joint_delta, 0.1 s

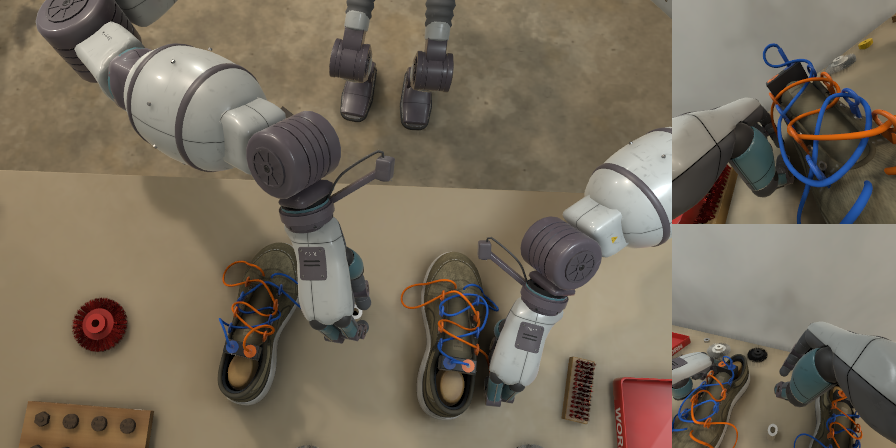R joints 127 34 -69 99 -120 72 -109, 874 9 206, 14 37 -92, 99 0 14, 3, tips 21 41 153, 24 75 155, 9 54 93. L joints 128 54 -94 101 46 -51 60, 913 238 11, 27 -3 -96, -96 9 -27, 3, tips 25 -41 134, 26 -76 136, 8 -54 93. Torso joints 240. Base. Camera 980 5 1023, -27 -6 -96, -16 99 -1

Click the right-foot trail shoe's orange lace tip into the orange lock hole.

R500500500500500500500501t500500500i500501500m500500500 L498500500501495499503501t500501500i500500500m500500499 B500500500
